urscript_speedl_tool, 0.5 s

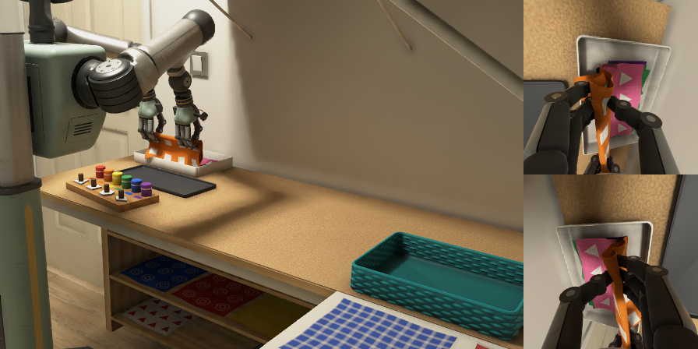R -228 487 2041, 16 96 22, -56 27 -78, 0, tips 0 -3 141, 23 13 147, 0 12 149, -23 14 147. L -371 485 2133, 16 96 22, 56 -28 78, 0, tips 0 3 141, 23 -22 146, 0 -13 150, -23 -20 147. Base. Camera 1373, 1 28 96, 100 -3 0

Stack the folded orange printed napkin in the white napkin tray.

speedl(in_tool([0.000, -0.035, 0.033, -0.04, 0.00, 0.00]), a=5) # right
rq_move(255) # right
set_thumb([0.000, 0.000, 0.000]) # right
set_index([0.000, 0.000, 0.000]) # right
set_middle([0.000, 0.000, 0.000]) # right
set_ring([0.000, 0.000, 0.000]) # right
speedl(in_tool([-0.001, 0.035, 0.035, 0.05, 0.01, 0.00]), a=5) # left
rq_move(255) # left
set_thumb([0.000, 0.000, 0.000]) # left
set_index([0.000, 0.000, 0.000]) # left
set_middle([0.000, 0.000, 0.000]) # left
set_ring([0.000, 0.000, 0.000]) # left
set_base([0.000, 0.000, 0.000])
